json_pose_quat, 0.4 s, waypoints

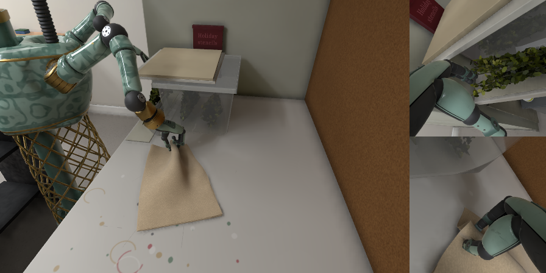R 360 -440 15, 0 0 -100, 97 -24 0, 4, tips 13 24 103, 14 44 105, 5 37 56. L 324 -55 148, 0 0 -100, -100 0 0, 81, tips 13 10 103, 18 -89 104, 3 -89 105. Camera 204 -1045 482, 32 76 -57, 92 -39 1
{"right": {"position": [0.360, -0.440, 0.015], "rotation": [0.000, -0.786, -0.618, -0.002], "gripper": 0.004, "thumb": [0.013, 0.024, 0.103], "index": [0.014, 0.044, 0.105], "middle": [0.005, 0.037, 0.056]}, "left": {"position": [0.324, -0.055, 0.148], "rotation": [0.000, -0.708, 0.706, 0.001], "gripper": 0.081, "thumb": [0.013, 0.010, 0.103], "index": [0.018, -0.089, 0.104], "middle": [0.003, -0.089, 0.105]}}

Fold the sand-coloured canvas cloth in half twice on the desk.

{"right": {"position": [0.356, -0.441, 0.080], "rotation": [-0.017, -0.802, -0.597, 0.014], "gripper": 0.000, "thumb": [0.014, 0.034, 0.101], "index": [0.016, 0.032, 0.100], "middle": [0.005, 0.038, 0.053]}, "left": {"position": [0.325, -0.055, 0.147]}}
